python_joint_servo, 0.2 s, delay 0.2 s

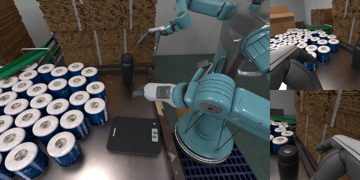R joints 111 12 -96 111 -138 86 -40, 546 60 214, 33 47 -82, 90 -43 11, 96, tips 15 -12 123, 21 106 124, 4 106 125. L joints -41 69 68 115 104 -57 25, 439 429 222, 15 -59 -79, -98 -19 -5, 96, tips 15 12 123, 21 -106 124, 4 -106 125. Torso joints 209. Camera 408 781 565, 20 -71 -68, -96 -28 1
right.servo_j([1.931, 0.213, -1.682, 1.943, -2.417, 1.498, -0.700])
right.gripper.move(0.096)
right.move_thumb(0.015, -0.012, 0.123)
right.move_index(0.021, 0.106, 0.124)
right.move_middle(0.004, 0.106, 0.125)
left.servo_j([-0.720, 1.199, 1.187, 2.005, 1.810, -0.997, 0.439])
left.gripper.move(0.096)
left.move_thumb(0.015, 0.012, 0.123)
left.move_index(0.021, -0.106, 0.124)
left.move_middle(0.004, -0.106, 0.125)
torso.move(0.209)

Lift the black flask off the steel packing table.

right.servo_j([1.772, 0.183, -1.747, 1.922, -2.723, 1.545, -0.360])
left.servo_j([-0.677, 1.225, 0.930, 1.926, 2.011, -0.699, 0.387])
